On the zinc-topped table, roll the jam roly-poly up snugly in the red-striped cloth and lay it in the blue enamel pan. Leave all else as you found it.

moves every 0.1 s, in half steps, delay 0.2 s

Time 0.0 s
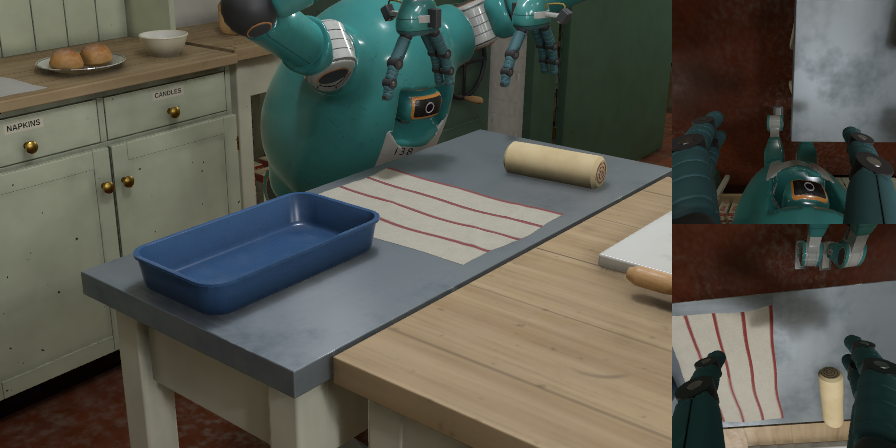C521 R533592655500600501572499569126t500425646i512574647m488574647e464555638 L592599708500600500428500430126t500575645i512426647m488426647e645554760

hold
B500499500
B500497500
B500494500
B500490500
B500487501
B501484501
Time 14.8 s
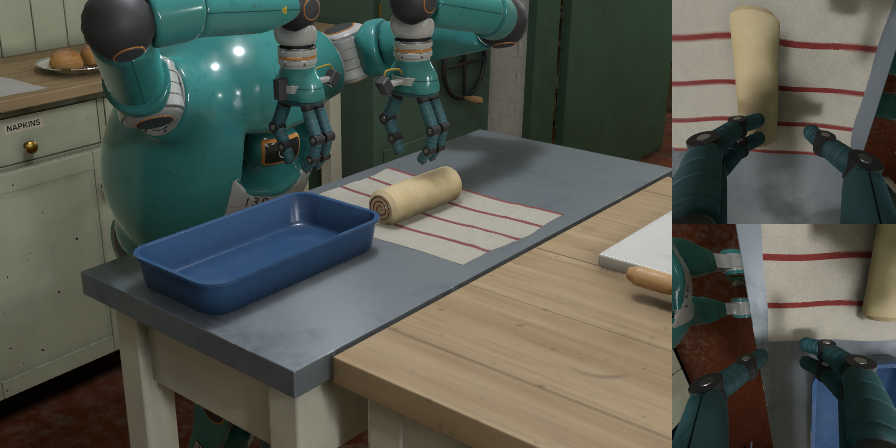C521 R484610608500600500571500430034t500474646i512525647m488525647e429548559 L528610618501600500429500571043t500531646i512471647m488471647e572568674

R498536500 L489506585502498502500t500497500i500503500m500503500
R498530500 L491516572i500502500m500502500
R500522498 L491526557t500495499i500504500m500504500
R500512498 L493532545t500499500i500501500m500501500
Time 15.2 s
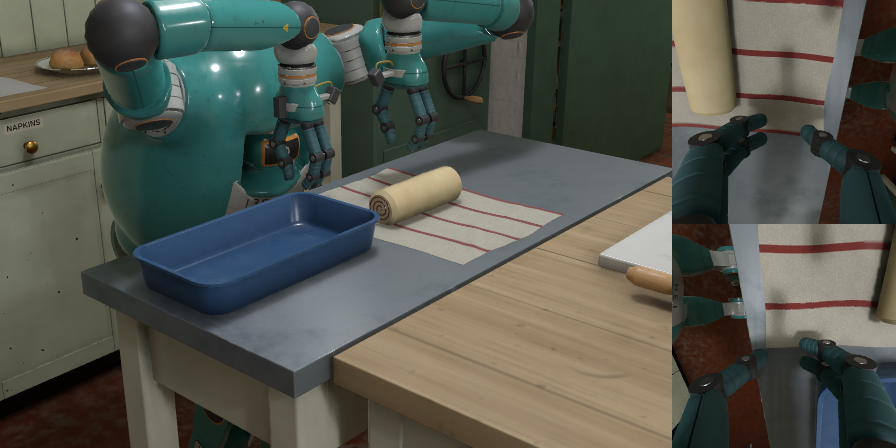C521 R484617608500600500571500430034t500474646i512525647m488525647e430551557 L526611638500600500429500570035t500526645i512474646m488474646e578567688

R500504500 L495532534t500501500
L497526522t500502501
L498516514m500499500
L499508508
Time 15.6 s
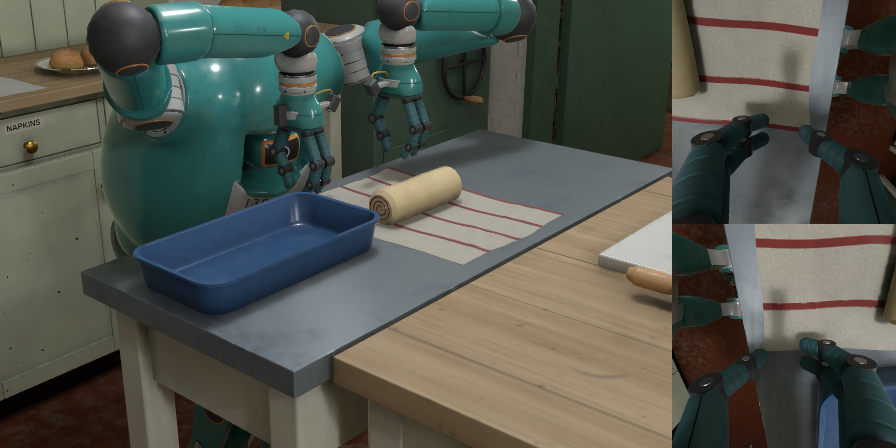C521 R484619608500600500571500429034t500474646i512525647m488525647e431553557 L524618647500600500429500570032t500525645i512476646m488476646e580569696

hold
hold
R500502500 L500502500
R502514500498500500500 L503516505500500498500
R504528503 L506530511500502498500
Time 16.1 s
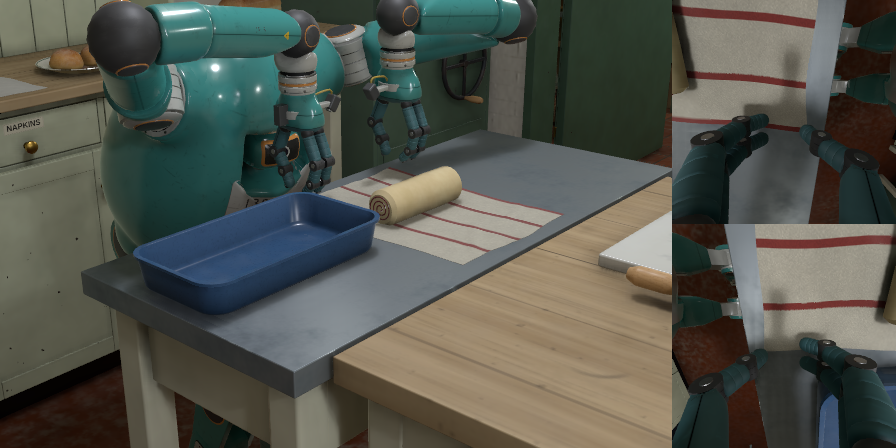C521 R484619608500600500571500429034t500474646i512525647m488525647e431553557 L524619648500600500429499570034t500526646i512476646m488475646e581570697

R504530501 L505532509
R502524500 L502528502
L500520500
R500504500 L500516500
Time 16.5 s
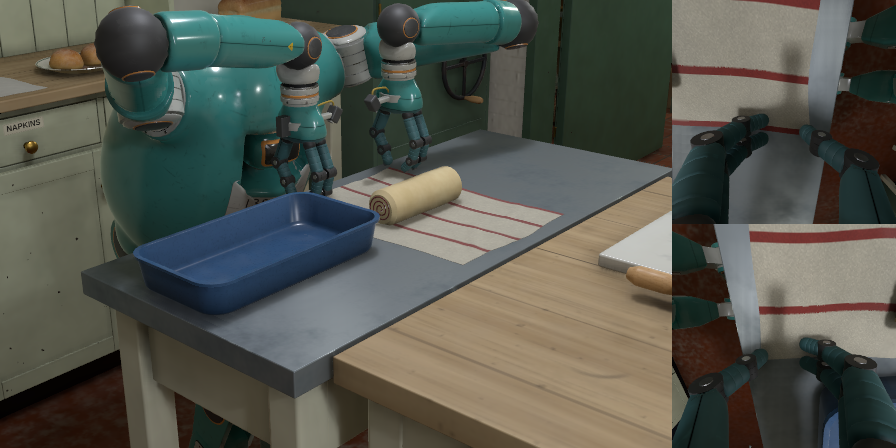C521 R485625608500600499571499429034t500474646i512525647m488525647e433554556 L525625650500600500429500571034t500526646i512476646m488475646e582573698

R500504500 L500510500
R500506500 L500508500
L500506500i500499501m500500501
R500506500t500504500i500496500m500496500 L500504500t500497501i500503501m500503501
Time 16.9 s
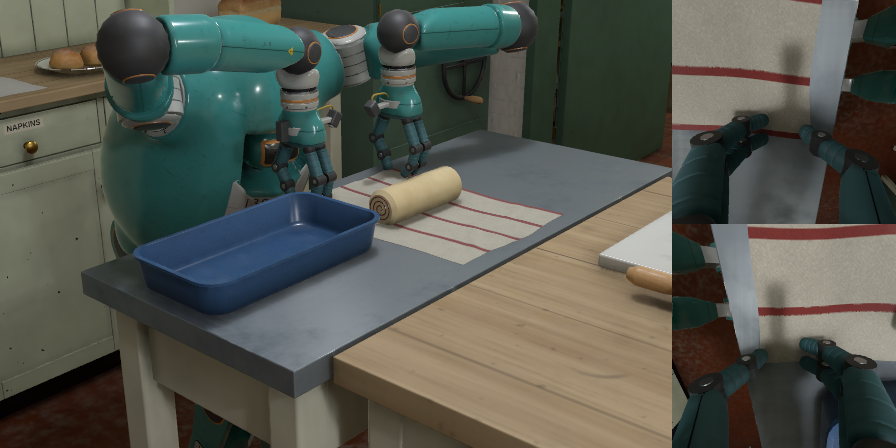C521 R484626608500600499571499429034t500474645i512525647m488525647e434555556 L525627650500600500429500571033t500526645i512475646m488475646e582575698

R500504500t500505500i500495500m500495500 Lt500496500i500504500m500504500
L500504500t500495500i500505500m500505500
R500504498t500505500i500495500m500495500 Lt500495500i500505500m500505500
Rt500504500i500495500m500495500 Lt500495500i500505500m500505500
Rt500504500i500495500m500495500 L500502500t500496500i500505500m500505500
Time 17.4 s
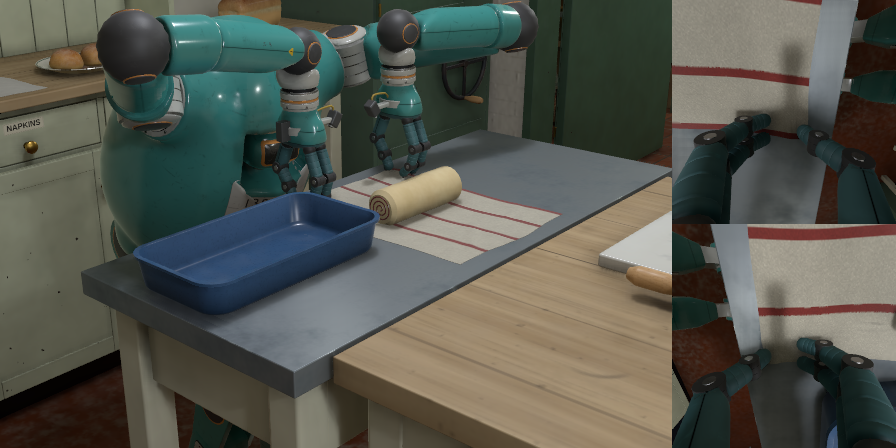C521 R485626608500600499571499429026t500478645i512521647m488521647e434555556 L525627650500600500429500571027t500522645i512478646m488478647e582575698

Rt500504500i500495500m500495500 Lt500496500i500505500m500505500
Rt500504500i500495500m500495500 Lt500496500i500505500m500505500
Rt500504500i500495500m500495500 L500504500t500496500i500505500m500505500
Rt500504500i500495500m500495500 Lt500496500i500505500m500505500
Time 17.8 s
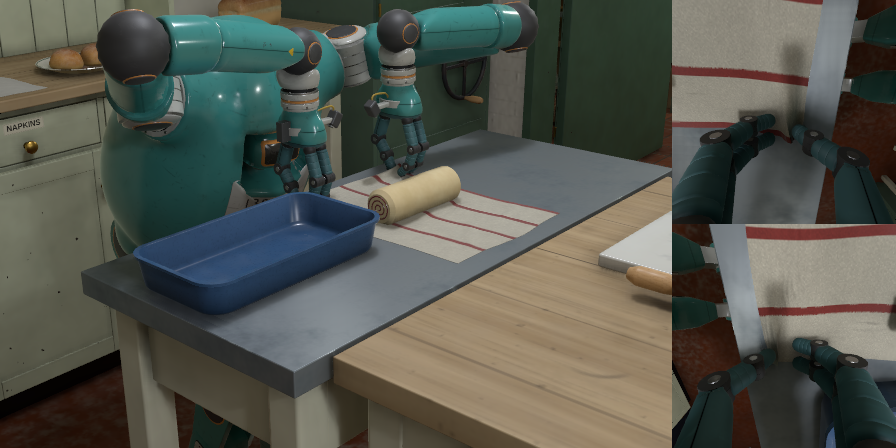C521 R485626608500600499571499429017t500483645i512517647m488516646e434555556 L525627650500600500429500571017t500517645i512483646m488483647e582575698

Rt500504501i500495500m500495500 Lt500496500i500505500m500505500
Ri500495500m500495500 Lt500496500i500505500m500505500
Rt500504500i500495500m500495500 Lt500496500i500504500m500505500
Rt500505500i500495500m500495500 Li500504500m500505500
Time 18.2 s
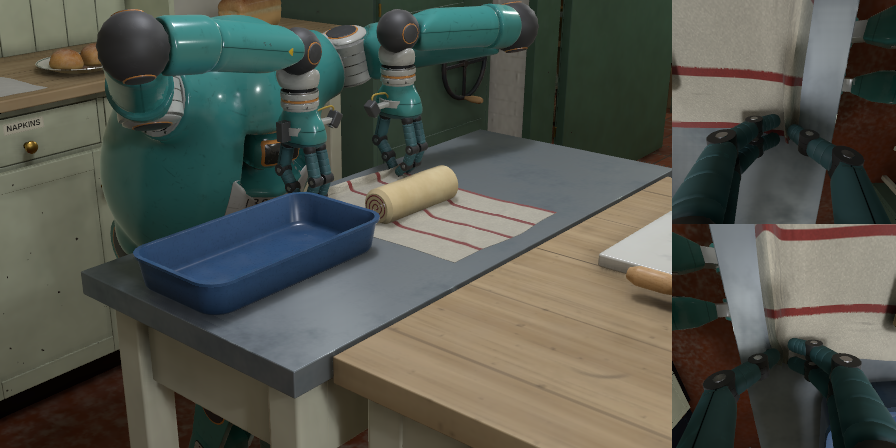C521 R485626608501600499571499429008t500487645i512512647m488511646e434555556 L525627650500600500429500571007t500513645i512488646m488488646e582575698

Ri500495500m500495500 Lt500497500i500504500m500504500
Rt500504500i500495500m500495500 Lt500497500i500504500m500505500
Rt500504500i500495500m500495500 Lt500496500i500505500m500505500
Rt500505500i500494500m500495500 Lt500496500i500505500m500505500
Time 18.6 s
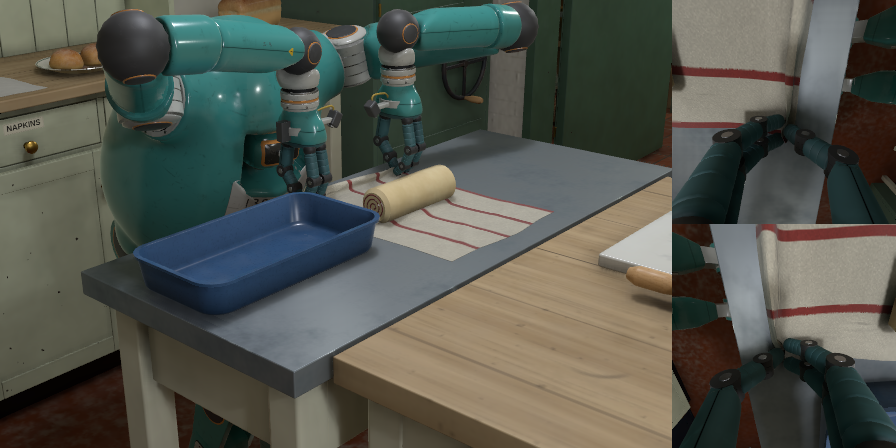C521 R485626608500600499571499429000t500492645i512507647m488506647e434555556 L525627650500600500429500571000t500508645i512493646m488494647e582575698

Rt500502499i500498499m500498499 Lt500501500i500506500m500505500
Rt500508496i500492497m500493497 L502504500t500496498i500504498m500504498
R498506500t500514493i500487494m500488495 Lt500489495i500509496m500509496
R498504500t500518491i500484493m500486493 L500504502t500482491i500512493m500513493
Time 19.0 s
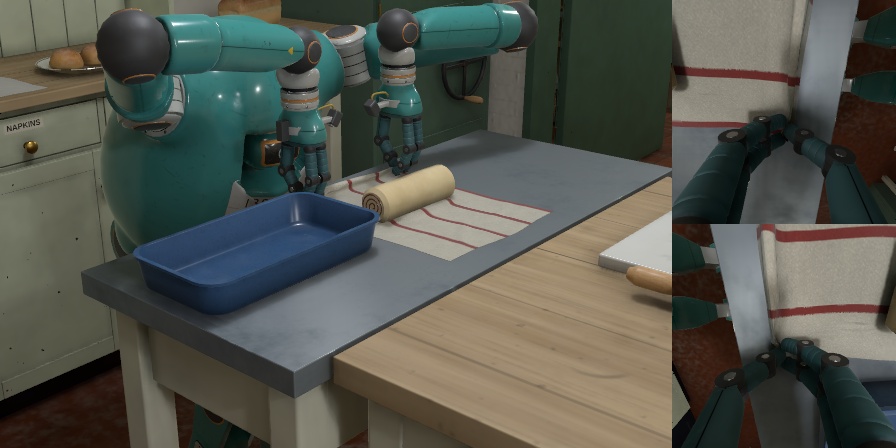C521 R485626608501600499571499429000t500493646i512505648m488503647e434555556 L525626650501600500429500571000t500509646i512495648m488496648e582575698

Ri500485493 Lt500481491i500513493m500514493
hold
hold
hold
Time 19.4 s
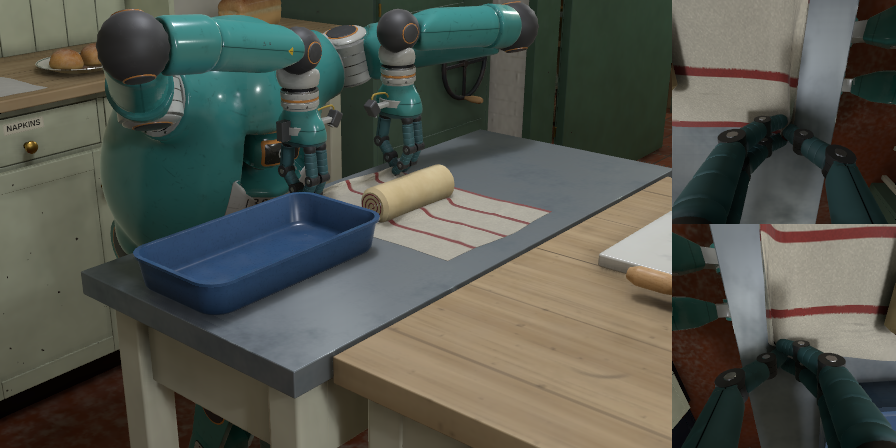C521 R485626608501600499571499429000t500496645i512500646m488501646e434555556 L525626650500600500429500571000t500507645i512496647m488497647e582575698

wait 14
R503490496502500502500 L505486497
R507472491 L509468491
R515454484 L517450484
R521442479 L521438481
R528440474502502502500 L526434474500500502500
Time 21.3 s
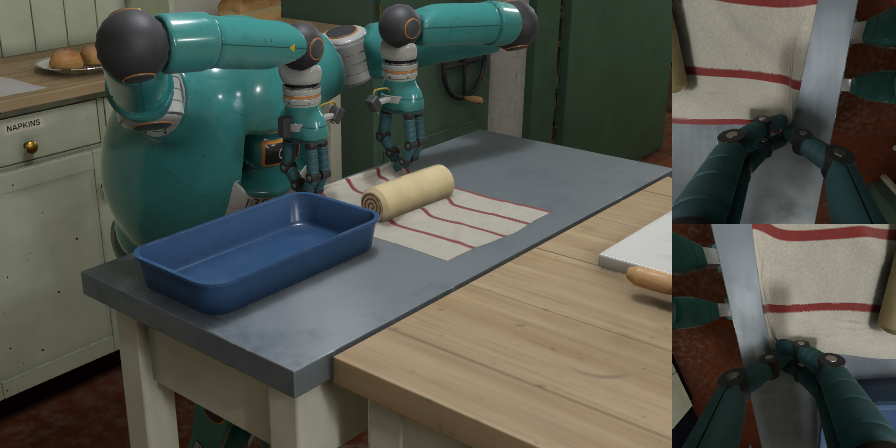C521 R485623607500600500571500429000t500499644i512499646m488500646e433555556 L526623649500600500429500571000t500506645i512496647m488497647e582573698

R531444470 L533440469e492476497
R538454465t500496502i500505501m500504501 L540450462502500502500e493482491
R542462460502500502500 L543460456e492478489
R547476456i500504501 L548474451502500502500e490474488
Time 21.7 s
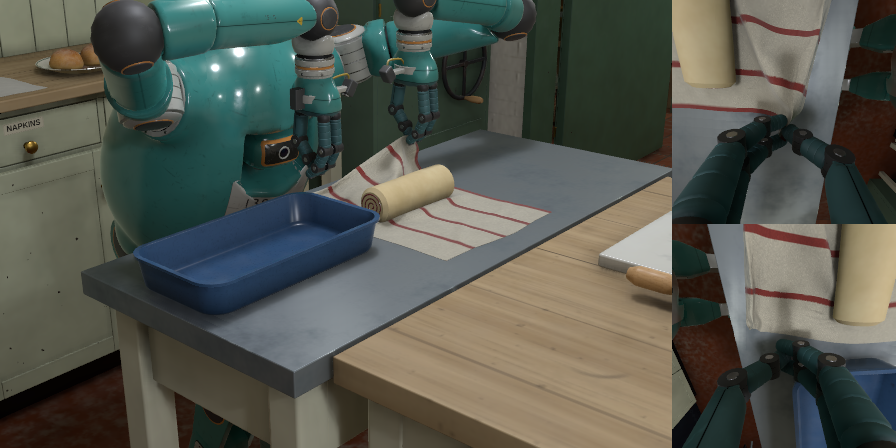C521 R491610601499600501570502429000t500499644i512499646m488500646e432552557 L532610643499600500429499571000t500506645i512496647m488497647e581568698

R550490453502500502500t500497501 L552486449504500503500e490478486
R548506453503498505500 L552504449504500503500e492488483
R545518456505500505500m500502500 L548520451503500505500e496506475
R542530460505500505500t500497500 L540534460505500505500e500518476
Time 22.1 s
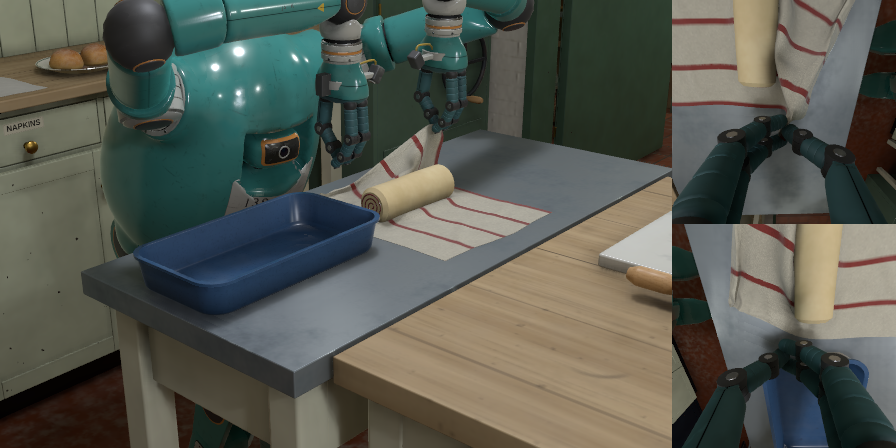C521 R501605592497600503570504429000t500498645i512502646m488503646e436552558 L542603633497600503429496571000t500506645i512496647m488497647e579564695

R538540463507500507500 L533546471507500507500
R533542469509500509500 L526546476509500509500
R528542472510500512500t500498500i500501500m500501500 L522546477511500510500
R528536474510500512500t500499500 L522538477512500512500
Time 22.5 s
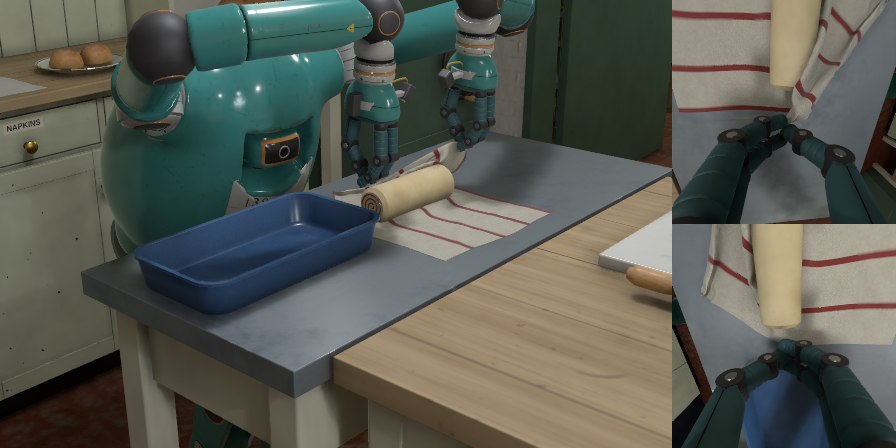C521 R509610583492599508570512430000t500497644i512502646m488503646e444557557 L551610624493599507430489570000t500506645i512496647m488497647e578567690

R526534474512500512500 L524534475512500514500
R524534477514500512500 L524536477512500514500e489512464
R519536481512500512500t500498500i500502500e537524510 L519536481512500512500e489504466
R512530490509500509500i500503501 L512528488509500509500e491508476
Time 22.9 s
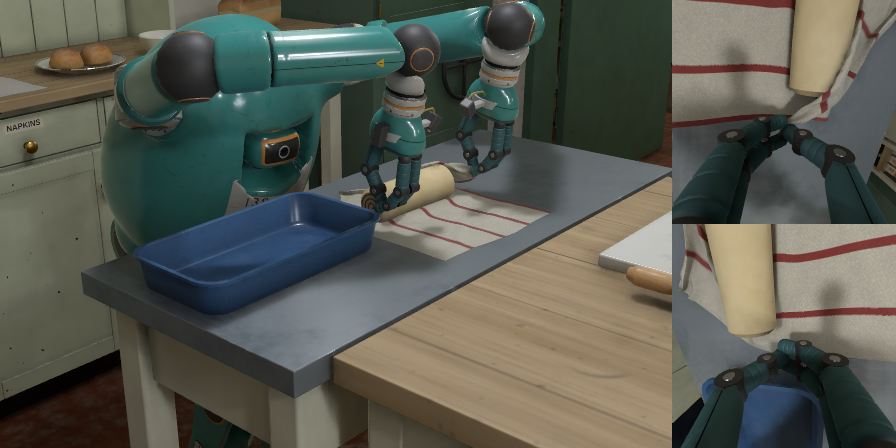C521 R515619577483597517568524431000t500497643i512502645m488502645e452564558 L556619619483597517431476569000t500506645i512496647m488497647e577573683

R505522495505500507500m500502501 L507520495505500505500t500484492i500513494m500513494e496512485
R502512498t500494501i500507501m500506501 L502512498t500491495i500507496m500506496e499508494
Rt500486502i500514502m500514502 Lt500503499i500495499m500494499e500502500
Rt500481502i500519502m500518502 L500500500500500500500t500512500i500487500m500486500
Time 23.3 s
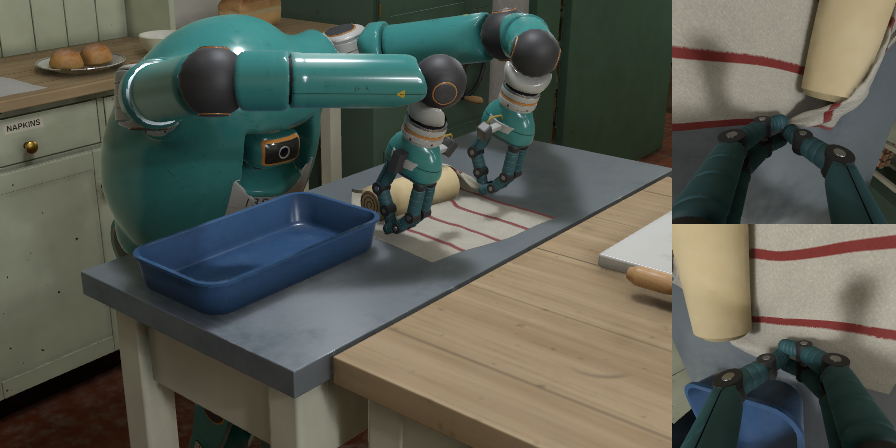C521 R518625574475594524566535434000t500497643i512502645m488502645e459568559 L559625616476594524434466567000t500506645i512496647m488497647e576575678

Rm500514501 Lt500514501i500486500m500485500
Rt500493500m500511501 Lt500512501m500487500
Ri500508501 Lt500505500i500495500m500494500
Rt500501500 Lt500501500m500498500
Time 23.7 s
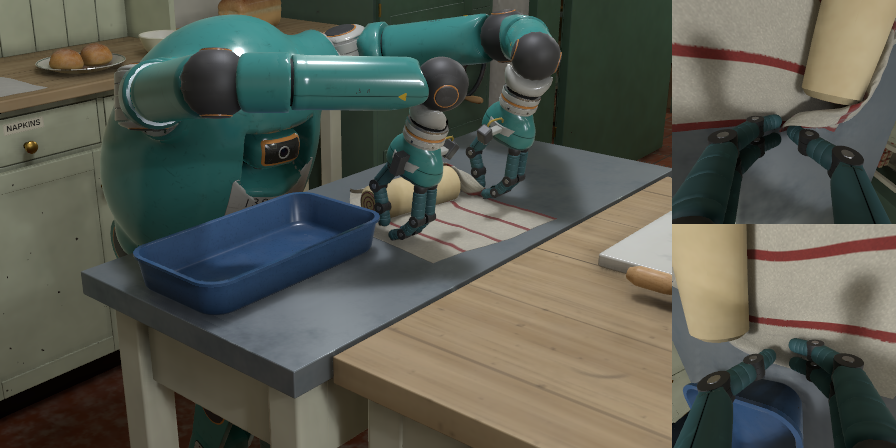C521 R518625574475594524566535434017t500480645i512515646m488514646e459568560 L559626616476594524434466567011t500515645i512487646m488487646e575575677

Rt500501501 Lt500499500
Ri500505502
Ri500504502
Rt500501500
R500504500i500504502m500505502 L500498500
R500494498496500497500t500501500m500504502 L500488500496500497500
R500478498493500493500t500501500i500504502 L500474498493500493500
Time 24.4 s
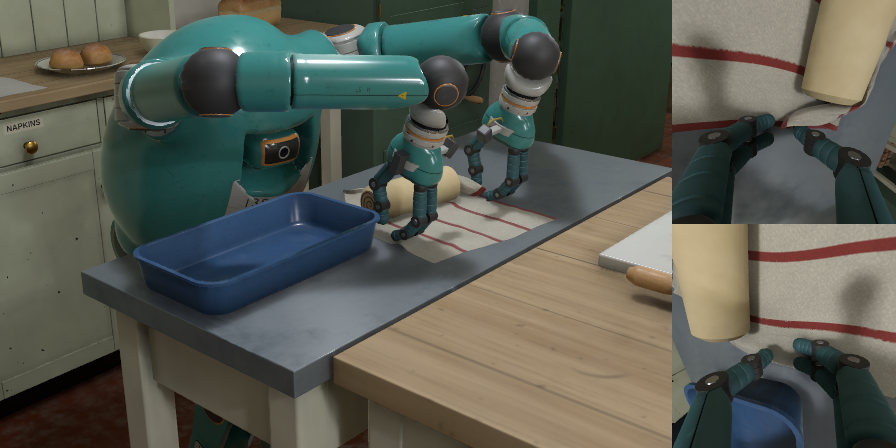C521 R518625574475594524566535434021t500479646i512518646m488518646e459568560 L559626616476594524434466567020t500519645i512482646m488481646e575575677

R500454498486500486500i500501501m500501501 L502452498486500486500
R502436498481500481500t500496500i500503499m500503499 L498438498481500481500
R500432488481500479500t500487500i500510499m500510499 L493434495476500474500
R500440474485500480500t500487500i500511499m500511499 L482442485470500469500e496454526
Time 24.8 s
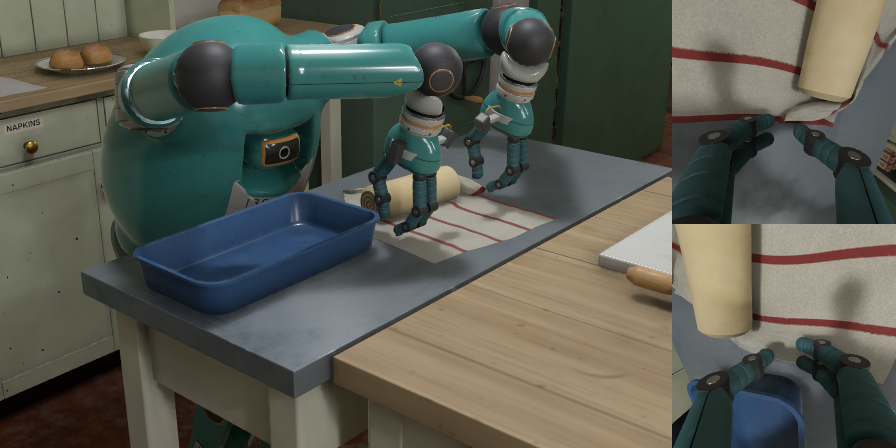C521 R518620574480596519568527432024t500481645i512521648m488521648e456565559 L559620616481596519432474568020t500519645i512482646m488481646e576572680

R497458453491500480500 L464460470463500464500e493456519
R493474436497500481500 L449478460458500457500
R493484428500502484500 L440490453454498453500
R494490432502502488500 L437496450454500453500
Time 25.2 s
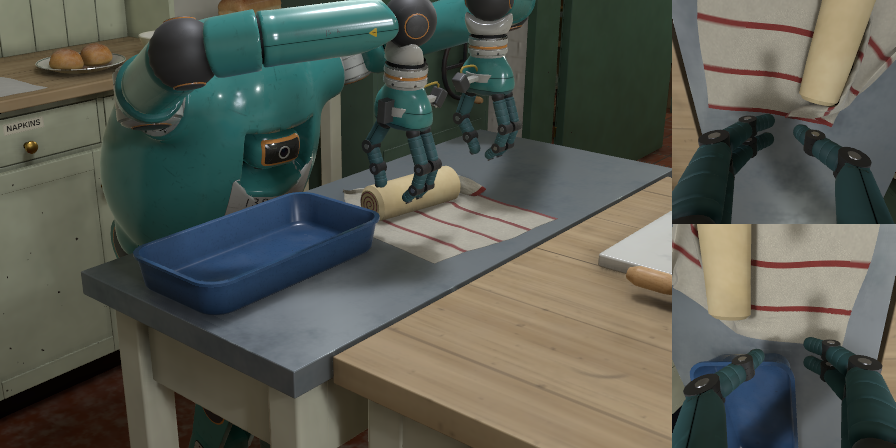C521 R519607568496600507571508430045t500468646i512530647m488531647e448558558 L555608612504600496430506571020t500519645i512482646m488481646e575562685

R495494451501500492500e482500495 L438498452456500457500
R498496471499500494500 L446502457459500462500
R500496488 L462512470470500471500
L477522480482500483500
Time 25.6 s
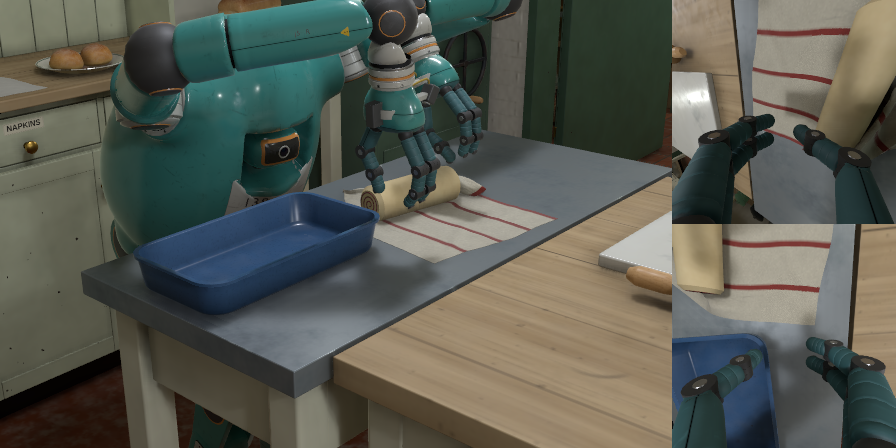C521 R517605554505600508570502429048t500467645i512532647m488532647e442559556 L543606600537585464440552560020t500519645i512482646m488481646e570557679

L491524491491500493500
L498518498
L500510500
hold
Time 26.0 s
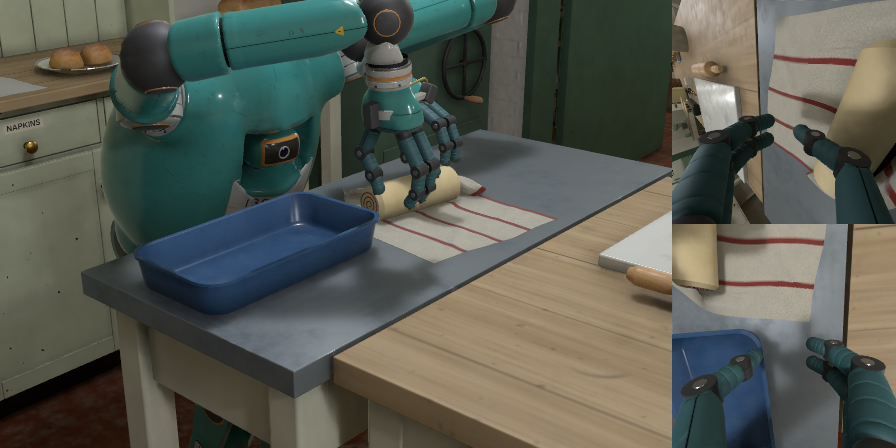C521 R517605552507599507570500429048t500467645i512532647m488532647e441559556 L537609595549572451449570551020t500519645i512482646m488481646e566557671

hold
hold
L507494505505506505500t500505500i500495500m500496500
Rt500504500i500496500m500496500 L515488510513512510500
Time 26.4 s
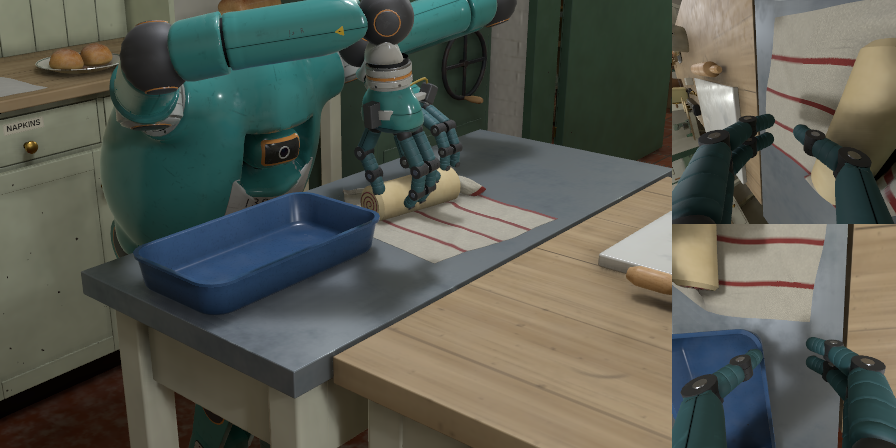C521 R517605552507600507570500429048t500467645i512532647m488532647e441559556 L537611595549572451449570551020t500519645i512482646m488481646e566558671

R495500509500502502500t500505500i500495500m500495500 L526482518522518517500
R488500525500506502500t500505500i500495500m500495500 L535478525531526523500
R479498545497510504500t500501500i500499500m500499500 L538484532535534523500
R470496564497514506500t500505499i500496499m500496499 L539492536537538522500
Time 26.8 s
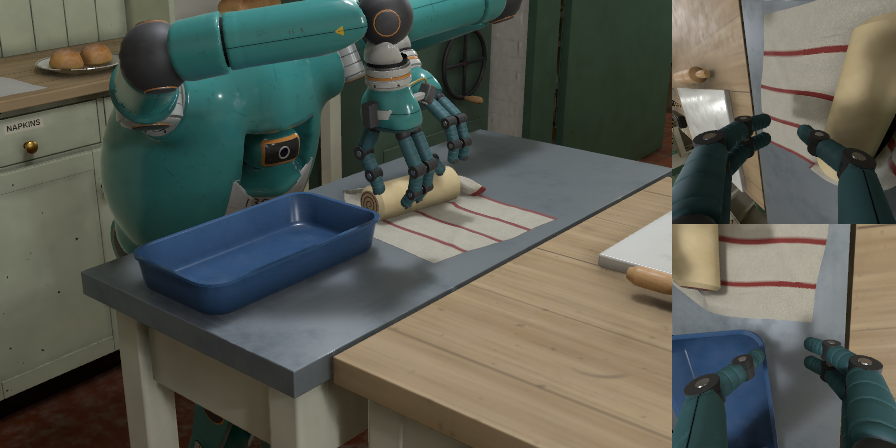C521 R517605553506600507570501429043t500470646i512530647m488530647e441559556 L540608598540579454449561561028t500523646i512478646m488478646e570558678

R462496577495518505500t500502500i500497500m500497500 L539504538538538518500
R460498581495520505500t500506499i500495499m500495499e479476507 L536514540538540514500
R459498583497520506500t500500501i500499500m500499500 L534518542538540514500e507510509
R461500583497520506500t500499500 L533516539537538512500
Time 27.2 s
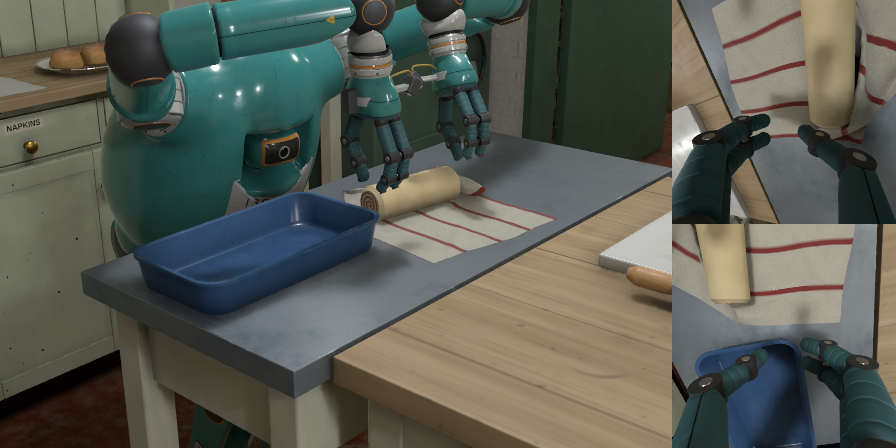C521 R511604566504600504562500422035t500474645i512526646m488526646e436556556 L548607606516594471461533586030t500524645i512477646m488478646e575560688

R467504582497522506500 L528514530531532509500
R474510581499522504500t500499500 L519512523523524508500
R480514580502522502500 L510506514514512504500
R482518578502522500500 L503502505504504501500
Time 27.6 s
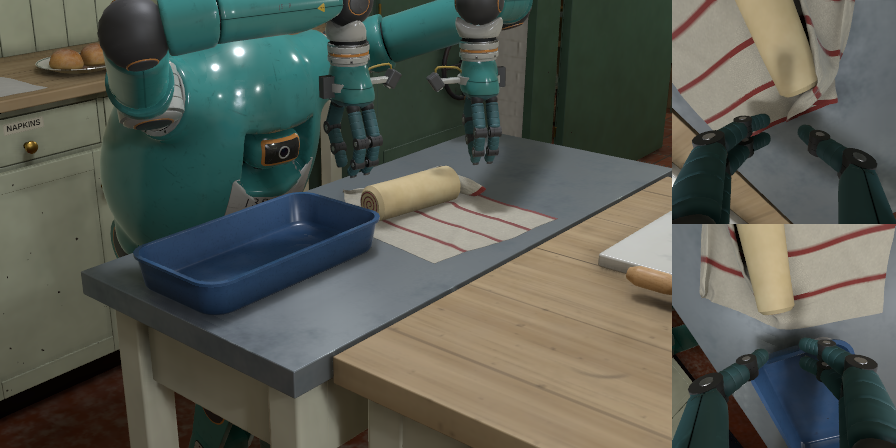C521 R502604587500600500547500412034t500474645i512524646m488525646e434551558 L555611615501600497487503599030t500524645i512477646m488478646e577563689

R483518574500522500500e520480515
R486518567500520500500
R490512551502516500500
R493508533502510500500
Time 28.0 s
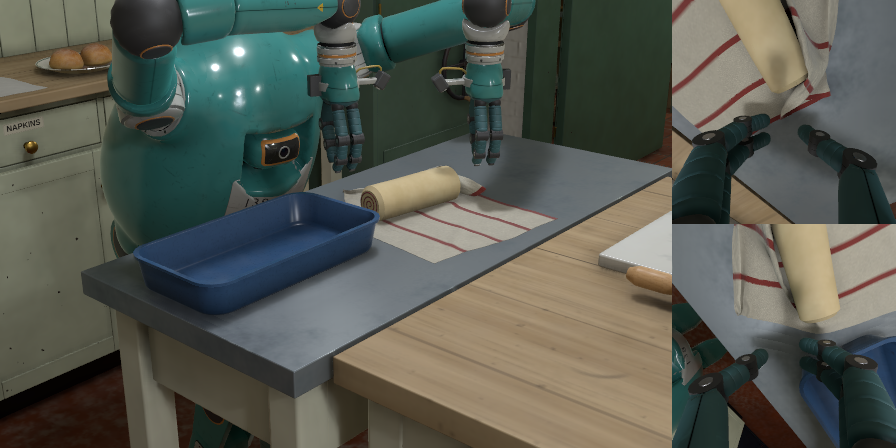C521 R499608604500600499532499405034t500474645i512525646m488525646e438548560 L556611616500600500491500600030t500524645i512477646m488478646e577563688

R496504516
hold
hold
hold
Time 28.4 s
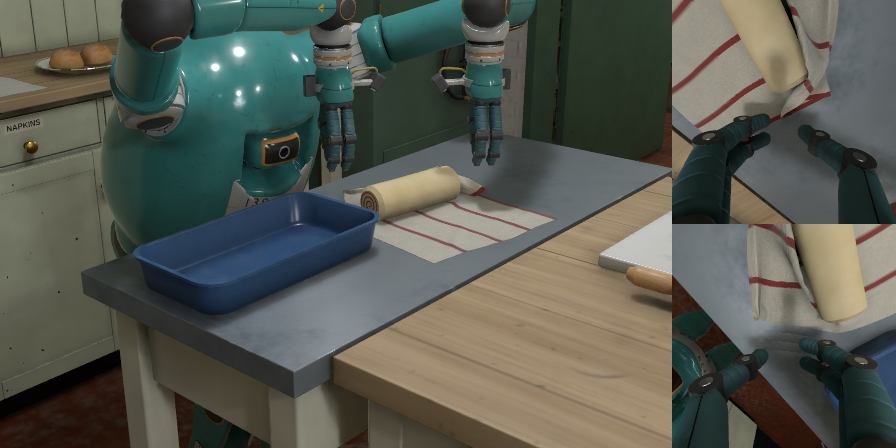C521 R497610610500600500526500404034t500474645i512525646m488525646e441546562 L556611616500600500491500600030t500524645i512477646m488478646e577563688

R505504505500502500500t500501500 L500502500500504500500
R512508512500504500500t500507498i500496499m500496499 L498508500500508500500
R521514519500506500500t500502500i500499500m500499500 L498514502500512500500
R527518524500510500500t500507498i500495499m500495499 L498518502500516500500
R528522528500510500500t500499501i500499501m500499501 L498522502500518500500
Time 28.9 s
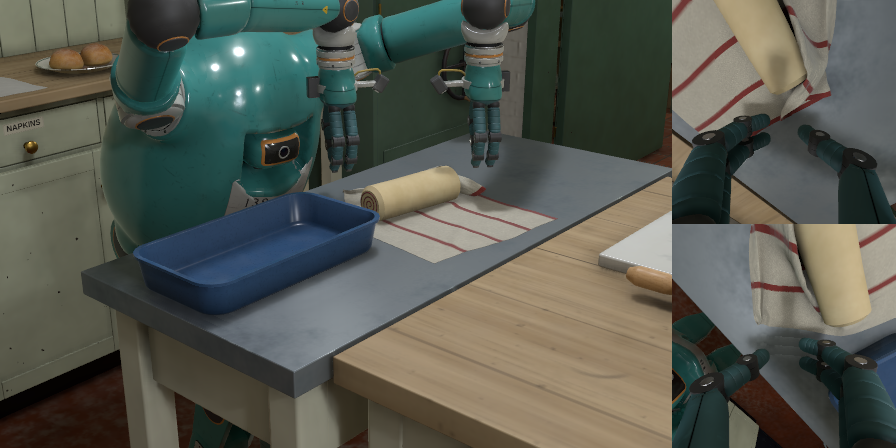C521 R499611612500600500525500403029t500477645i512523646m488523646e443546563 L555613616500600500495500600030t500524645i512477646m488478646e577564688

R526524526500508500500t500503500i500498500m500498500 L498524502500516500500
R518526517500506500500t500498501i500502501m500502501 L498526502500510500500
R511528510t500498501i500501501m500500501e517504507 L498528500500506500500
R505528505 L500530500
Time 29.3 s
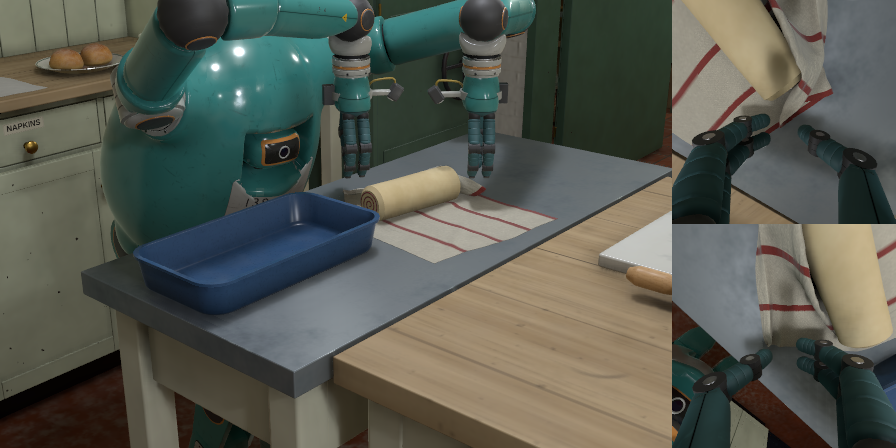C521 R505616617500600500518500402025t500479645i512521646m488522646e452546566 L555617617500600500507500600030t500524645i512477646m488478646e578566688

R501524504 L500528500
R500518502 L500522500
R500512500 L500514500
R500506500 L500506500
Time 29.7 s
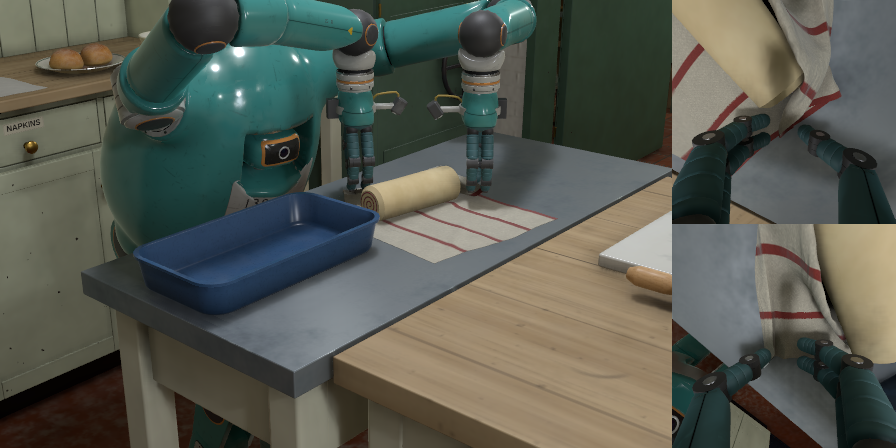C521 R506621618500600500517500401028t500477646i512523647m488522647e455548567 L555623617500600500509500600030t500524645i512477646m488478646e578569688

L500502500
hold
hold
R500508502 L500502500t500495500i500504500m500504500
R501514506
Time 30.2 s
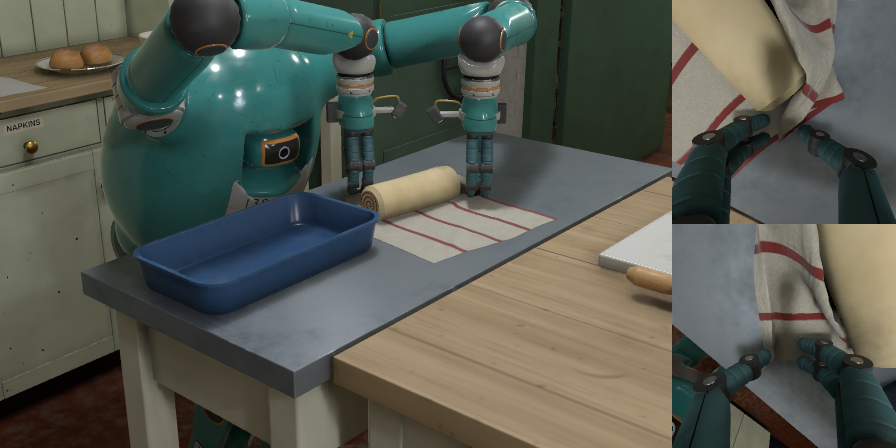C521 R506623618500600500517500401028t500477646i512523647m488522647e456549567 L555625617500600500509500600030t500524645i512477646m488478646e579570688

R499512504 Lt500495500i500504500m500504500
R500504502 Lt500495500i500504500m500504500
Lt500495500i500504500m500504500
Lt500495500i500504500m500504500
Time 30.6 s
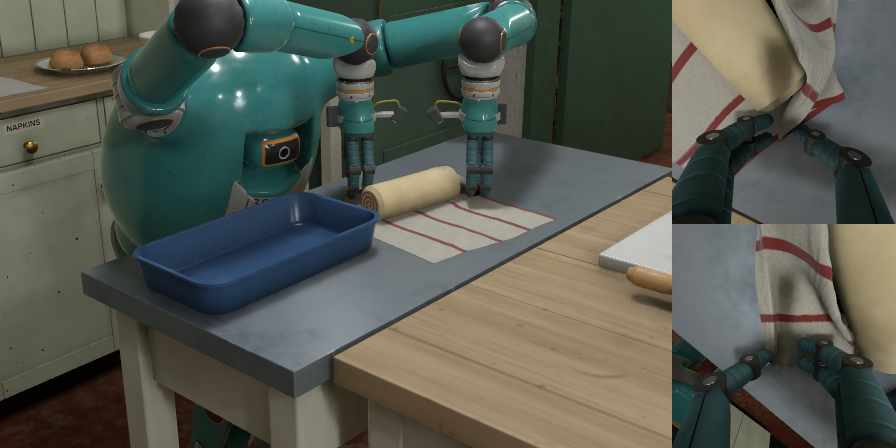C521 R506625619500600500517500402028t500477646i512523647m488522647e457549567 L555625617500600500509500600021t500519645i512481646m488481646e579571688

Lt500495500i500504500m500504500
Lt500495500i500504500m500504500
Lt500495500i500504500m500504500
Lt500495500i500504500m500505500
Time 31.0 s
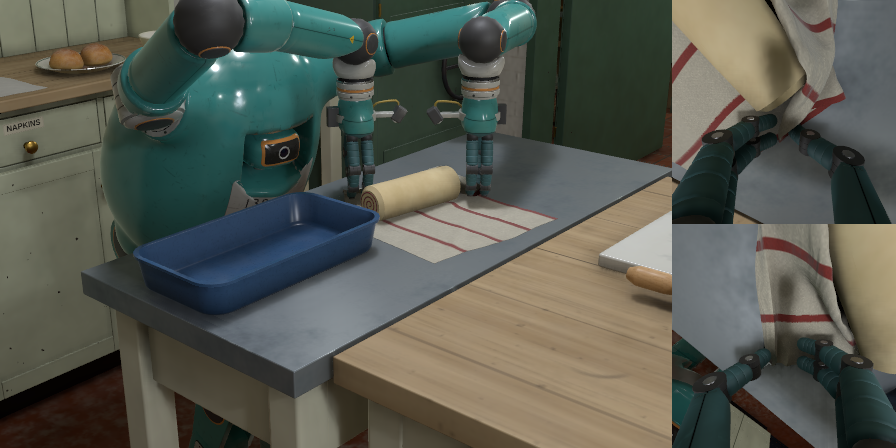C521 R506625619500600500517500402028t500477646i512523647m488522647e457549567 L555625617500600500509500600011t500513645i512485646m488486646e579571688

R500504498 Lt500495500i500504500m500505500
R500508498 Lt500495500i500504500m500505500
R500508498 Lt500495500i500504500m500505500
R500506500 Lt500495500i500504500m500505500
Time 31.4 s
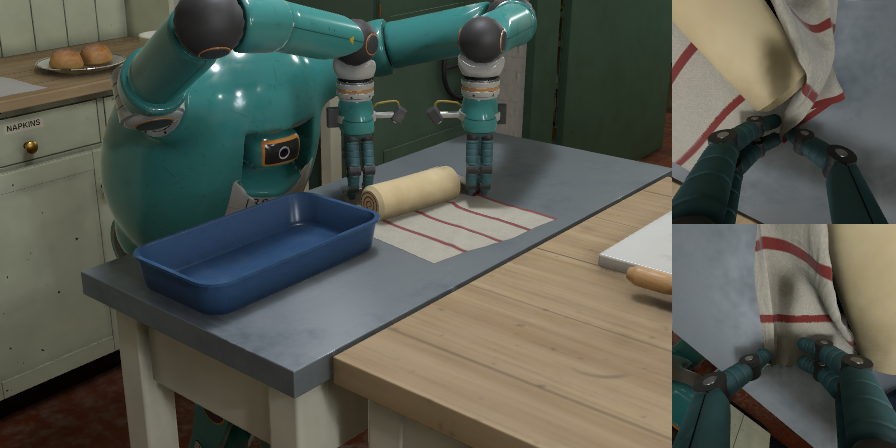C521 R506625619500600500517500401028t500477646i512523647m488522647e457550567 L555625617500600500509500600000t500507646i512489646m488491646e579571688

Rm500501500 Li500505500m500506500
R500506502t500506500i500494500m500494500 Li500506500m500507499
R500506500502500500500 Lt500498499m500508499
R500504500 Li500508499
Rt500506500i500495500m500495500 Lt500492496i500506497m500507497
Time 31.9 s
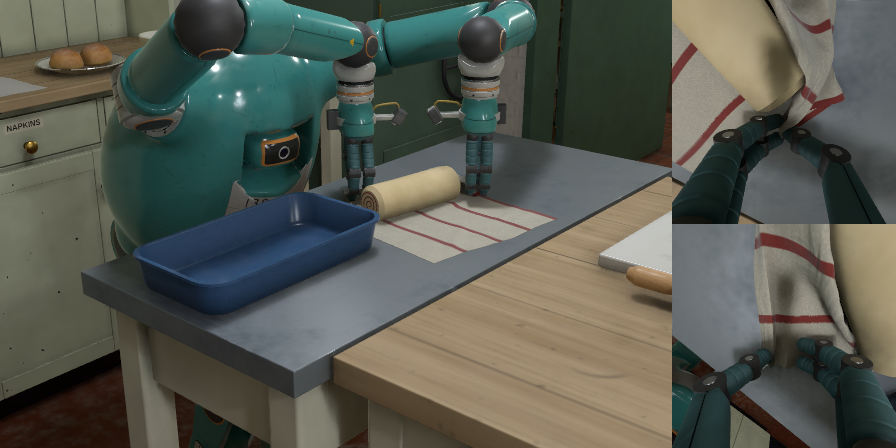C521 R506626619500600499517499401026t500478646i512521647m488521647e457550567 L555625617500600500509500600000t500506647i512492648m488493648e579571688

Rt500506500i500495500m500495500 Lt500484493i500510495m500511494
Ri500495500m500495500 Lt500478489i500514493m500515492
Rt500506500i500495500m500495500 Lt500478489i500515493m500516492
Rt500506500i500495500m500495500
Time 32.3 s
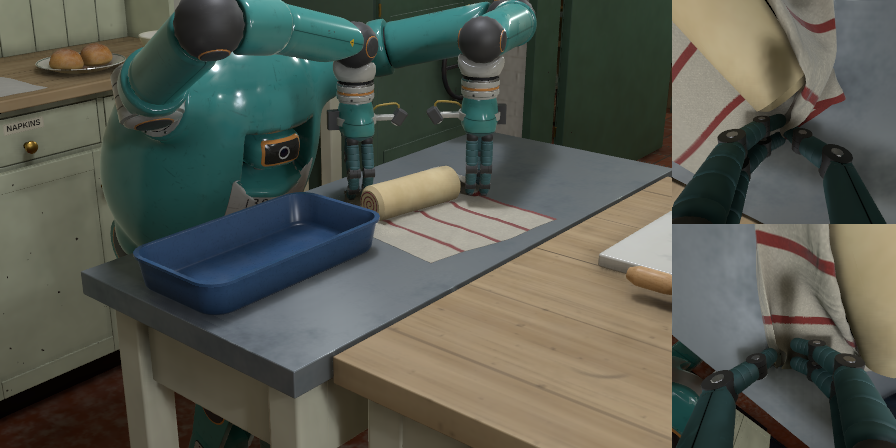C521 R506626619500600500517500401012t500485646i512514647m488513646e457550567 L555625617500600500509500600000t500507647i512494648m488495648e579571688

R500506500i500495500m500496500
Rt500506500i500495500m500495500
Rt500506500i500495500m500496500
R500504498i500495500m500495500
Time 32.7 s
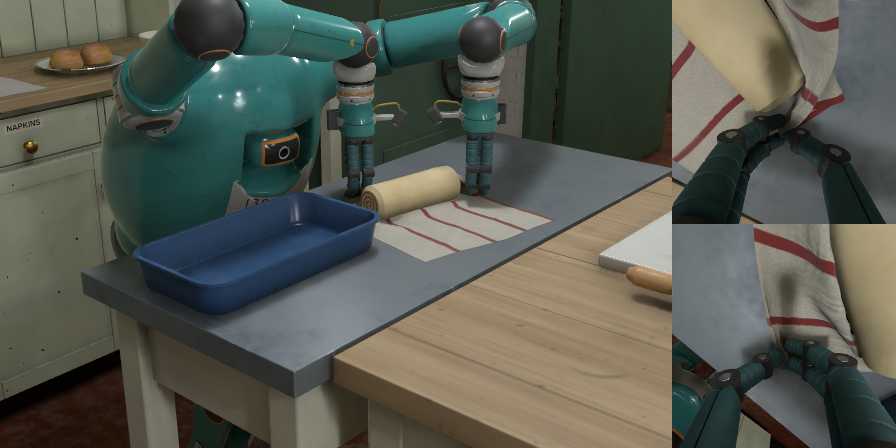C521 R506626619500600501517501402000t500491646i512509647m488508646e457550567 L555625617500600500509500600000t500505647i512494648m488495648e579571688

Rt500506499i500494500m500494500
Rt500502498i500493499m500493499
Rt500510496i500493497m500493497
R498506500t500518492i500489494m500489494
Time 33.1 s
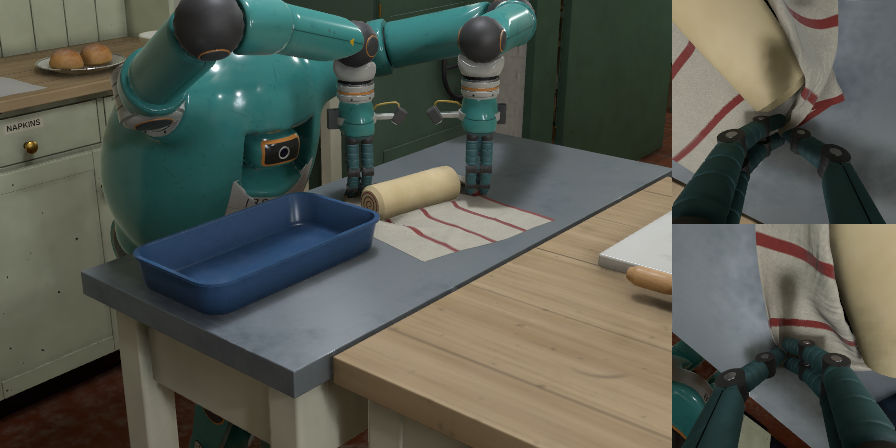C521 R506625619500600501517501402000t500492647i512506648m488506648e457550567 L555625617500600500509500600000t500505647i512494648m488495648e579571688

Rt500523489i500486492m500486492
R500504500m500486493
hold
hold
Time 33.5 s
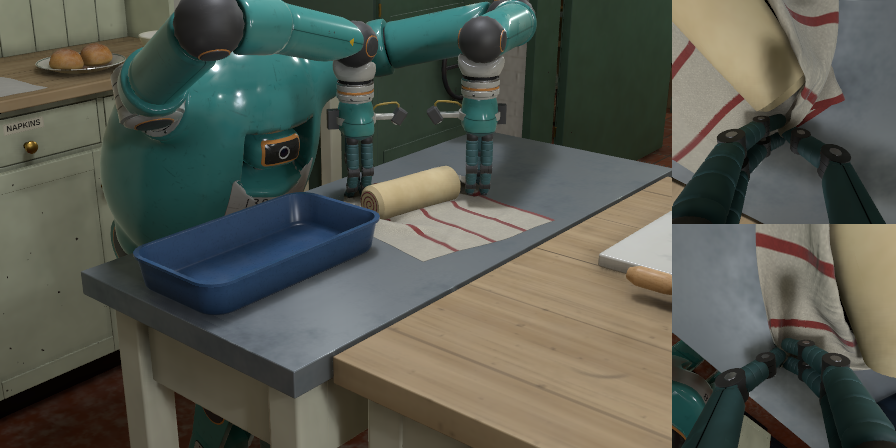C521 R506626619500600501517501402000t500493647i512505648m488505647e457550566 L555625617500600500509500600000t500505647i512494648m488495648e579571688

R500502498 L500492502500498500500
R500498498 L501484506e497482506
R498492500 L500474512500494500500e499482510
R498488502498498500500 L495468519500488500500e501484518
R496488501498494500500 L485472532500482500500e502482527
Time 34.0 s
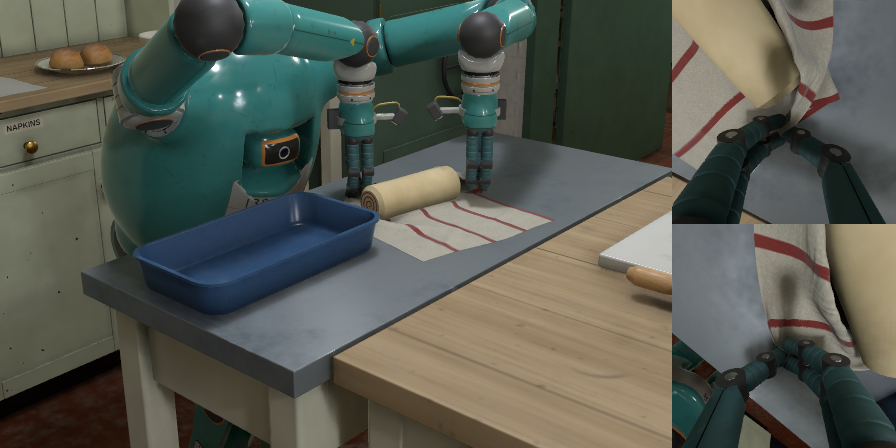C521 R506625619500600501517501401000t500494647i512505648m488505647e457550567 L555623618500600500507500600000t500505647i512494648m488495648e579569689

R492490499500490500500 L475480545500476500500
R482492495500484500500 L464488551500470500500
R475494492500480500500 L456492550500466500500
R467496489500476500500 L450498549500462500500
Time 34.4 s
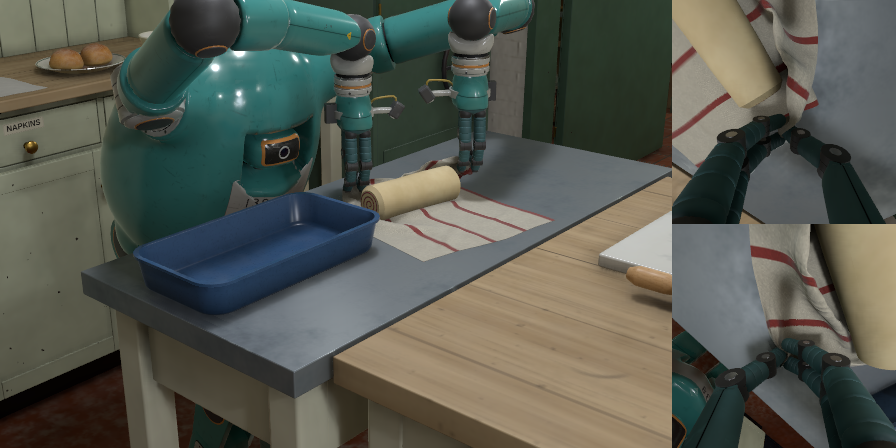C521 R505623619500600500523500403000t500494647i512505648m488505647e456549567 L551617626500600500492500600000t500505647i512494648m488495648e579565694

R463498488500474500500 L448502549500460500500
R460500486500472500500 L450506547500460502500e497484520
R456502483500470500500 L451512543502462502500e496484514
R452504483500470502500 L452518537502464502500
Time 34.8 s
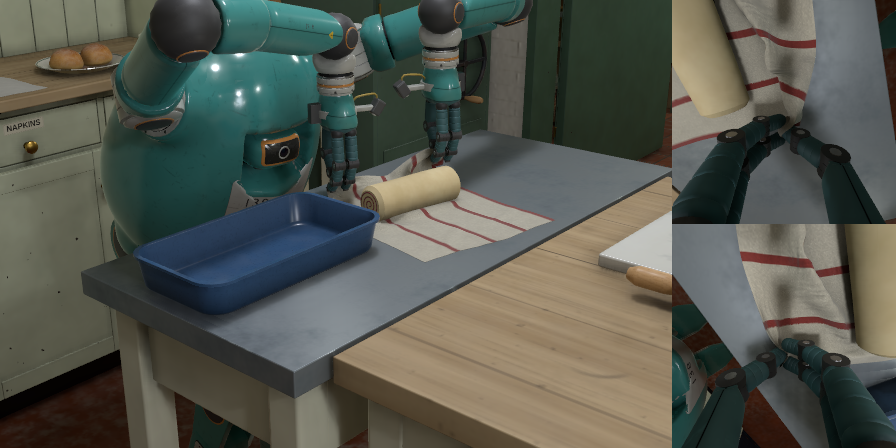C521 R497622616500600500541500409000t500494647i512505648m488505647e450550563 L540617637501600499464501593000t500505647i512494648m488495648e579563700

R452504483500472502500 L453520533500466500500
R461502488500476500500 L461518531500472500500
R471504494500482500500 L468516526500480500500
R478504497500488502500 L474514522500488502500
